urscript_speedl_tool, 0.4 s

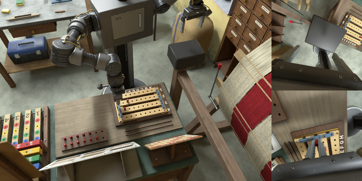R -123 1023 749, 0 100 0, -23 0 97, 12. L 295 734 1038, 0 100 0, -92 0 -40, 110. Base. Camera 1129, -1 78 63, 100 2 0

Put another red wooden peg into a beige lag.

speedl(in_tool([-0.148, 0.120, 0.006, 0.00, 0.00, 0.00]), a=5) # right
rq_move(239) # right
speedl(in_tool([0.000, 0.000, 0.000, 0.00, 0.00, 0.00]), a=5) # left
rq_move(0) # left
set_base([0.000, 0.000, 0.000])
